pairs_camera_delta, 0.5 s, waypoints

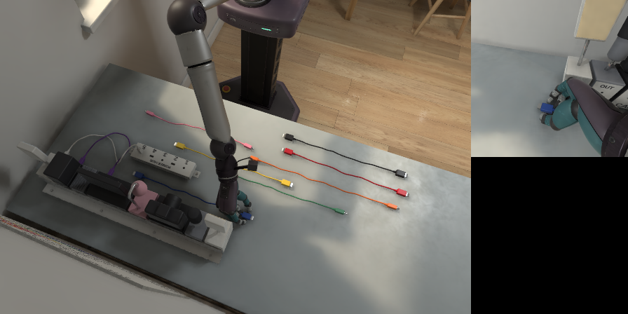R 32 181 1022, 51 56 65, -42 82 -38, 16, tips 16 25 125, 16 68 126, 6 44 74, -10 40 66, -22 39 59. Base. Camera 1797, -1 -43 -90

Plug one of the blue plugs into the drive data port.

position x=+0 y=+0 z=+2 rotation rx=+0.0 ry=-0.1 rz=+0.0 grip=-11 thumb thumb_x=-1 thumb_y=+9 thumb_z=+0 index index_x=+0 index_y=-8 index_z=+0 middle middle_x=+0 middle_y=+0 middle_z=+0 ring ring_x=+0 ring_y=+0 ring_z=+0 little little_x=+0 little_y=+0 little_z=+0 | base forward=+0 left=+0 turn_left=+0.0
